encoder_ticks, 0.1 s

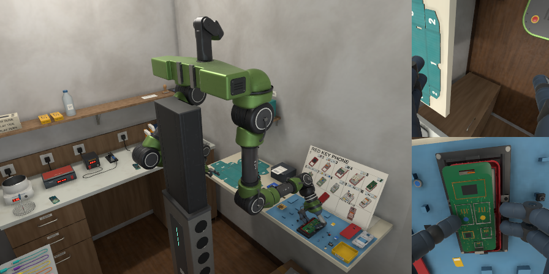R joints 0 -7 95 -41 -87 -89, 415 -294 924, 1 -2 -100, -3 100 -2, 41, tips 0 -30 130, 12 29 130, -12 29 130. L joints 8 -56 137 0 -94 0, 160 232 1010, 45 6 -89, -88 -13 -45, 126, tips 0 75 145, 12 -74 147, -12 -74 147. Torso joints 831. Base. Camera -585 -946 1931, 49 77 -41, 83 -55 -6
2043,1966,3130,1577,1057,1030,41,0,-30,130,12,29,130,-12,29,130,2137,1411,3608,2048,977,2051,126,0,75,145,12,-74,147,-12,-74,147,831,0,0,2048

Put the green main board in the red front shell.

2042,1966,3136,1577,1051,1027,47,0,-33,129,12,32,130,-12,32,130,2134,1411,3607,2048,977,2054,126,0,75,145,12,-74,147,-12,-74,147,831,0,0,2048
